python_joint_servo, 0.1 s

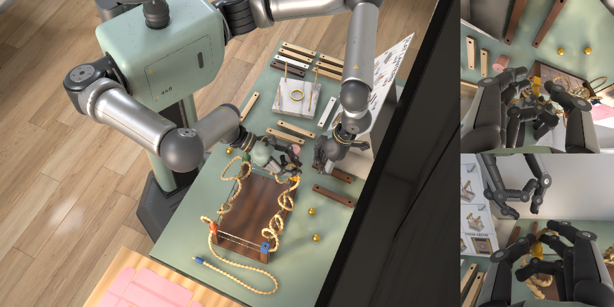R joints 101 -11 -123 121 -52 -73 -93, 445 171 164, 73 54 -41, 60 -80 0, 3, tips 0 -12 145, 23 24 146, 0 9 146, -23 -21 97. L joints 116 47 -123 105 -66 29 -69, 486 231 177, -17 -24 -96, 80 -59 1, 23, tips 0 21 144, 23 -25 146, 0 -20 147, -23 22 97. Torso joints 721. Base. Camera 990 -337 1442, -46 25 -85, 56 83 -6
right.servo_j([1.766, -0.185, -2.143, 2.104, -0.899, -1.270, -1.628])
right.gripper.move(0.003)
right.move_thumb(0.000, -0.012, 0.145)
right.move_index(0.023, 0.024, 0.146)
right.move_middle(0.000, 0.009, 0.146)
right.move_ring(-0.023, -0.021, 0.097)
left.servo_j([2.027, 0.822, -2.152, 1.835, -1.150, 0.510, -1.208])
left.gripper.move(0.023)
left.move_thumb(0.000, 0.021, 0.144)
left.move_index(0.023, -0.025, 0.146)
left.move_middle(0.000, -0.020, 0.147)
left.move_ring(-0.023, 0.022, 0.097)
torso.move(0.721)
base.move(0.000, 0.000, 0.000)

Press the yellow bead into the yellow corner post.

right.servo_j([1.747, -0.177, -2.135, 2.110, -0.921, -1.285, -1.626])
right.gripper.move(0.000)
right.move_thumb(0.000, -0.010, 0.145)
right.move_middle(0.000, 0.004, 0.144)
right.move_ring(-0.023, -0.021, 0.098)
left.move_index(0.023, -0.024, 0.146)
left.move_ring(-0.023, 0.022, 0.098)
